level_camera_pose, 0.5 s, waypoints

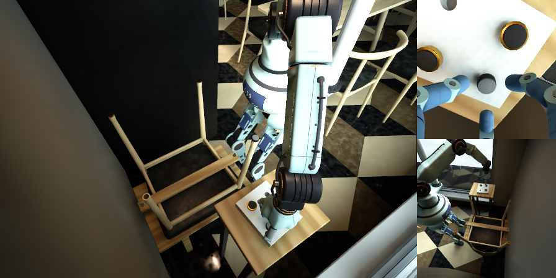R 174 675 204, 0 100 -1, 53 0 -85, 47, tips 0 -31 147, 28 16 146, -27 16 146. Base. Camera 740, -2 79 61, 100 2 0
R543669301500600499553500415047t500500500i500500500m500500500 B500500500

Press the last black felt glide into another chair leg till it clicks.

R544674301500600499553500415030t500510500i493496501m507496501
